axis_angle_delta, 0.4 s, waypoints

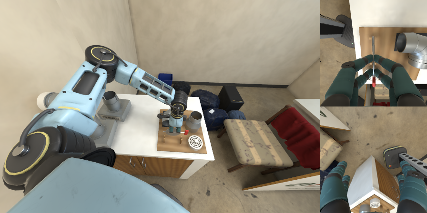R 380 -472 207, -2 8 -100, -97 25 4, 112, tips 19 -66 131, 19 66 131, -19 66 131, -19 -66 131. L 420 136 179, 0 0 -100, 88 47 0, 0, tips 19 5 131, 19 -6 131, -19 -6 131, -19 6 130. Base. Head 32 48. Camera 121 39 714, 56 35 -75, 53 -85 0

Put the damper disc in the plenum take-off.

right position: -0.1 0.1 0.0; thumb: 0.0 0.0 0.0; index: 0.0 0.0 0.0; middle: 0.0 0.0 0.0; ring: 0.0 0.0 0.0
left position: -0.3 10.3 9.1; rotation: 0.00 -0.06 -1.00 1.5; thumb: 0.0 -2.0 -1.1; index: 0.0 3.0 -2.0; middle: 0.0 2.9 -2.0; ring: 0.0 -2.7 -1.8
base: 0.0 0.0 0.0
